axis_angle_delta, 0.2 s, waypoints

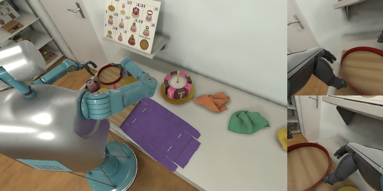R 598 -163 76, 2 42 -91, 100 -7 -2, 75, tips 15 2 124, 21 92 126, 4 92 125. L 598 63 73, 1 -43 -90, -100 -6 2, 75, tips 15 -2 125, 21 -92 126, 4 -91 125. Base. Camera -253 -499 990, 55 14 -83, 7 -99 -12

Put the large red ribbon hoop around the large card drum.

right position: 0.0 0.5 -3.5; rotation: 0.13 0.12 0.98 0.7; gripper: 7.5; thumb: 0.0 -0.1 0.0; index: 0.0 0.0 0.0; middle: 0.0 0.0 0.0
left position: 0.0 -0.5 -3.0; rotation: 0.41 -0.06 0.91 0.7; gripper: 7.5; thumb: 0.0 0.0 0.0; index: 0.0 -0.1 0.0; middle: 0.0 -0.1 0.1
base: 0.0 0.0 0.0
